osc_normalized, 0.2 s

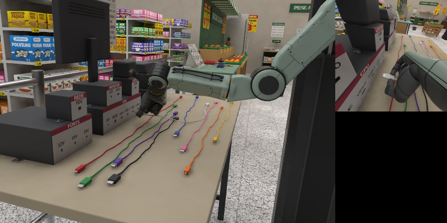R -12 -698 33, -5 -49 -87, -100 10 1, 3, tips 23 39 129, 24 69 130, 8 54 75, -13 51 67. Base. Camera 1003 -298 341, -93 -27 -25, -29 96 4

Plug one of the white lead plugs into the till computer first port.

[0.001, -0.033, -0.023, -0.012, 0.007, 0.014, 1.00, -0.007, -0.025, 0.012, -0.012, 0.025, 0.013, 0.000, 0.000, 0.000, 0.000, 0.000, 0.000, 0.000, 0.000, 0.000]
